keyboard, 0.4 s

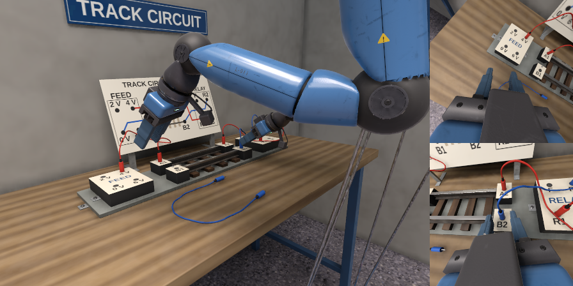R 113 255 996, -65 57 50, 61 -1 79, 38. L -158 139 587, -54 78 32, 44 -6 90, 38. Base. Camera 342, -1 26 97, 100 4 0

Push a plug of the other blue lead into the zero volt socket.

R> d50 r66 s13 k4 e7 l4 L> d54 f29 w74 i11 q12 l25
